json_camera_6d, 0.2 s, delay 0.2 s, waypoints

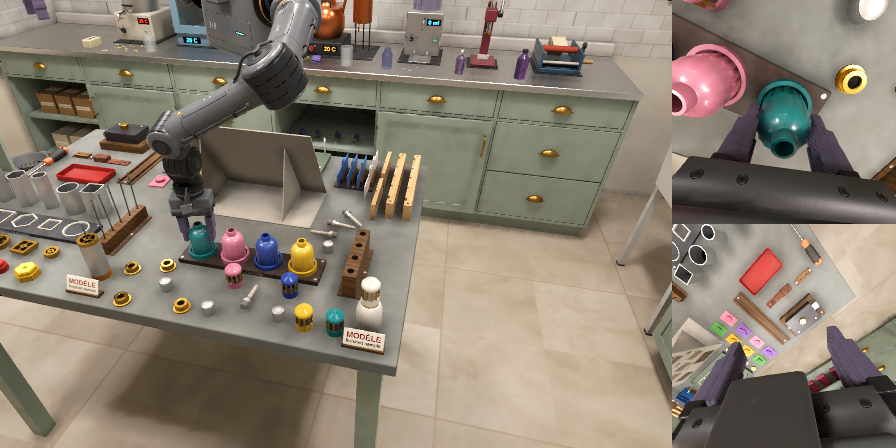R -856 -607 1269, 0 81 59, -69 -42 58, 94. L -345 26 1121, 0 81 59, -100 2 -2, 54. Base. Camera 751, 0 -81 -59
{"right": {"position": [-0.856, -0.607, 1.269], "rotation": [-0.720, 0.409, -0.561, -0.694, -0.425, 0.581], "gripper": 0.094}, "left": {"position": [-0.345, 0.026, 1.121], "rotation": [0.025, 0.592, -0.806, -1.000, 0.017, -0.018], "gripper": 0.054}, "base": [0.000, 0.000, 0.000]}

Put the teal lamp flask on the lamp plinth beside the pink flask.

{"right": {"position": [-0.856, -0.607, 1.269], "rotation": [-0.720, 0.409, -0.561, -0.694, -0.425, 0.581], "gripper": 0.094}, "left": {"position": [-0.344, 0.029, 1.123], "rotation": [0.025, 0.591, -0.806, -1.000, 0.016, -0.019], "gripper": 0.068}, "base": [0.000, 0.000, 0.000]}
